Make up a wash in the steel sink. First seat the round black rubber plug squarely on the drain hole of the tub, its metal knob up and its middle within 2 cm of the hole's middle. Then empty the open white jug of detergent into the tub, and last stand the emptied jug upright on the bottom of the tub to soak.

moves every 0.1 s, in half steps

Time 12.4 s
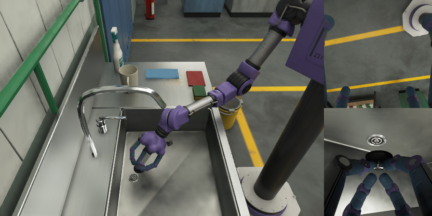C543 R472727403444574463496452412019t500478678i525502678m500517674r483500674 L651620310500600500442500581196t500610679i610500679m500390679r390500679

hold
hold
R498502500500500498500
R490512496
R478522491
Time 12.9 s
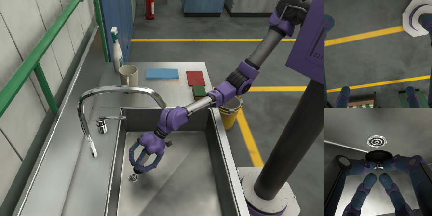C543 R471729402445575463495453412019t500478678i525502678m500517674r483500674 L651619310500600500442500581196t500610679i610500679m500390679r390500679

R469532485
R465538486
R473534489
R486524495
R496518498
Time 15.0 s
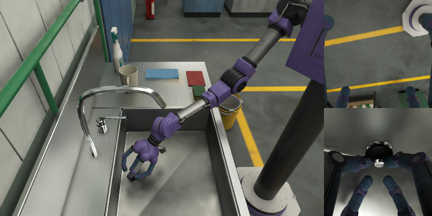C543 R464737399444574463495453412041t500469678i531500678m500529678r471500678 L651619310500600500442500581196t500610679i610500679m500390679r390500679

R512500505m500502501r498500501
R514502505t500500501
R508500504
R504504502
R500504500
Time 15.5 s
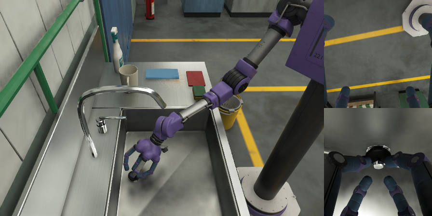C543 R467737401444574463495453412042t500469679i531500679m500531679r469500679 L651619310500600500442500581196t500610679i610500679m500390679r390500679

R500504500
R500504500
hold
R500502500
hold
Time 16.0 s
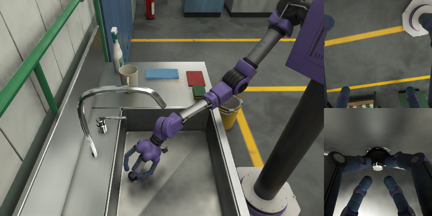C543 R467738401444574463495453412042t500469679i531500679m500531679r469500679 L651619310500600500442500581196t500610679i610500679m500390679r390500679

hold
hold
hold
R500498500
hold
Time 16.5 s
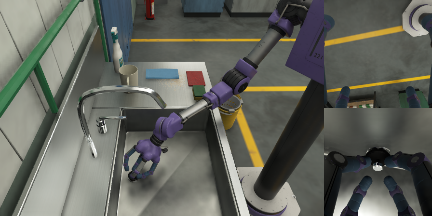C543 R467738401444574463495453412042t500469679i531500679m500531679r469500679 L651619310500600500442500581196t500610679i610500679m500390679r390500679

hold
hold
hold
hold
R500498500
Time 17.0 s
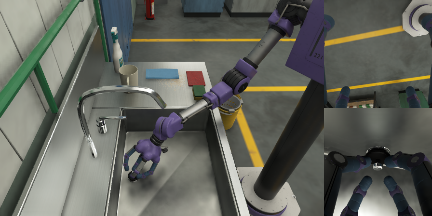C543 R467738401444574463495453412042t500469679i531500679m500531679r469500679 L651619310500600500442500581196t500610679i610500679m500390679r390500679

hold
hold
hold
hold
hold
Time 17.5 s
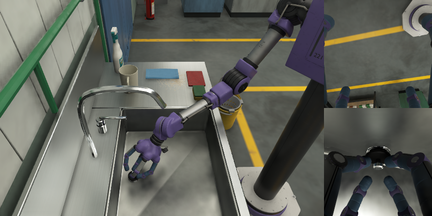C543 R467738401444574463495453412042t500469679i531500679m500531679r469500679 L651619310500600500442500581196t500610679i610500679m500390679r390500679

R500498500
hold
hold
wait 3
R500498500
hold
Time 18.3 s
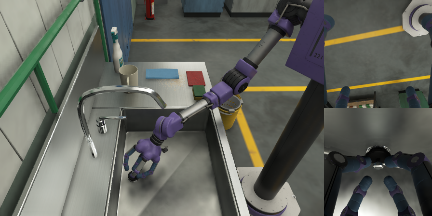C543 R467737401444574463495453412042t500469679i531500679m500531679r469500679 L651619310500600500442500581196t500610679i610500679m500390679r390500679

hold
hold
R502500502
R504498502t500498500i502500500m500502500r498500500
R506494504
R506488504m500502500r498500500
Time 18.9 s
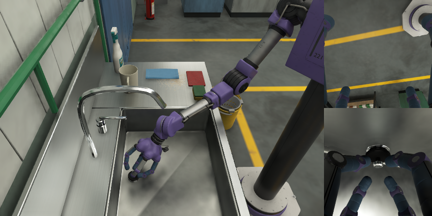C543 R468736401444574463495452412046t500467679i532500679m500532679r468500679 L651619310500600500442500581196t500610679i610500679m500390679r390500679

R508486506
R506482506
R506478504
R504482504
hold
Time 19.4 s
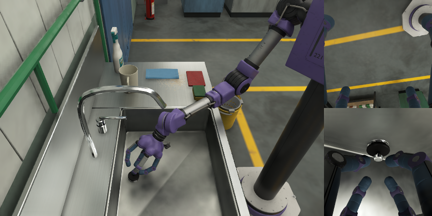C543 R470732402444574463495453412047t500467679i533500679m500533679r467500679 L651619310500600500442500581196t500610679i610500679m500390679r390500679

R500498500
hold
hold
R510486504t500496500i504500500m500504500r496500500
R523470513t500495500i506500500m500505500r495500500
R538456534502504496500t500484500i517500500m500517500r483500500
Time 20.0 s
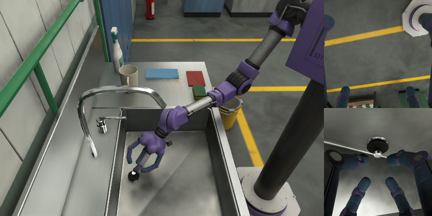C543 R473727404444575463495453412055t500462679i537500679m500537679r463500679 L651620310500600500442500581196t500610679i610500679m500390679r390500679

R549450556504508492500t500474500i527500500m500527500r473500500
R556448571505508488500t500466500i535500500m500535500r465500500
R554448579505510488500t500474499i527500499m500527500r473500500
R546442582505510486500t500486499i516500499
R538436580505510486500
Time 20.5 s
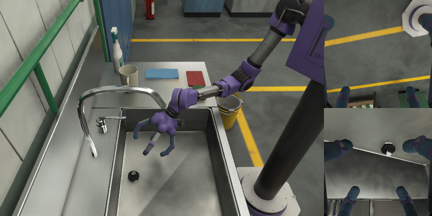C543 R487713424449581471482457411128t500425679i573500679m500573679r427500679 L651620310500600500442500581196t500610679i610500679m500390679r390500679

R526430581505510484500
R516428583507512484500i501500500
R502424582507512484500m500501500r499500500
R492426582507512484500
R480426583505512484500
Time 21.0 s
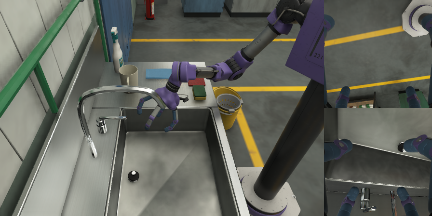C543 R489694446457588480468465412130t500425679i575500679m500575679r425500679 L651619310500600500442500581196t500610679i610500679m500390679r390500679

R470426582505512484500
R460428582507512484500
R454432582507510484500
R450438585505510484500
R446442585505512484500
